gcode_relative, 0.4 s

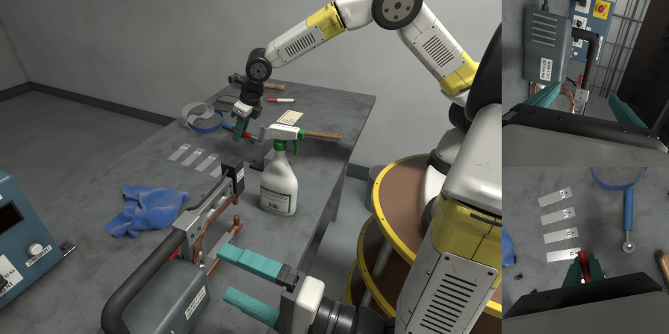R 742 24 97, 31 0 -95, 0 -100 0, 18. L 455 543 187, 100 0 0, 0 0 100, 110. Camera 286 767 612, 39 -70 -60, -88 -47 -2

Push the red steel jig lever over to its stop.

T1 G91 G1 X-5.6 Y0.2 Z18.0 A-0.1 B-1.5 C0.1 S10.8
T2 G91 G1 X-0.1 Y0.1 Z0.0
